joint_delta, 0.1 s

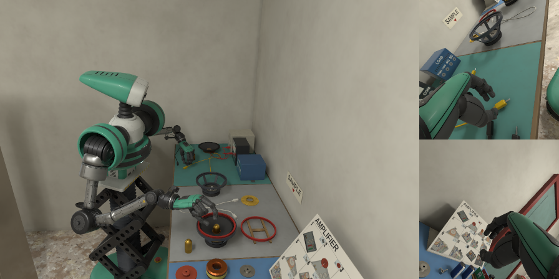R joints -3 24 10 130 4 -37 12, 534 -321 237, 76 -17 -63, 65 7 76, 29, tips 15 25 124, 23 68 125, 6 69 126, -10 40 66, -21 39 59. L joints -50 14 57 127 86 -75 -60, 178 425 42, 2 -7 -100, -89 46 -5, 21, tips 15 -29 124, 24 -65 126, 6 -65 125, -10 -40 66, -21 -39 60. Torso joints 278. Base. Camera 731 -1119 886, -23 89 -38, 97 26 2

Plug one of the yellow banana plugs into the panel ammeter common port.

R500500500500500500500501t500500500i500500500m500500500l500500500 L501485475495481518487499t500500500i500499500m500500500r500500499l500500500 B500500500
